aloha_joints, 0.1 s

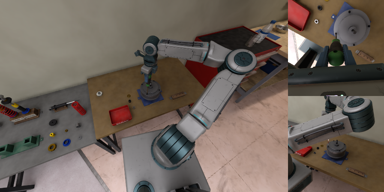R joints 62 67 99 120 -65 83 -168, 472 2 272, 2 4 -100, 72 -69 -1, 31. Torso joints 597. Base. Head -12 55. Camera -7 134 797, 55 -12 -82, -22 -98 0
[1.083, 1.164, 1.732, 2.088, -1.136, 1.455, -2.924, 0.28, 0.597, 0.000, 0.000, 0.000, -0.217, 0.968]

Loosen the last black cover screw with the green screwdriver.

[1.091, 1.101, 1.715, 2.086, -1.101, 1.417, -2.630, 0.19, 0.596, 0.000, 0.000, 0.000, -0.216, 0.968]
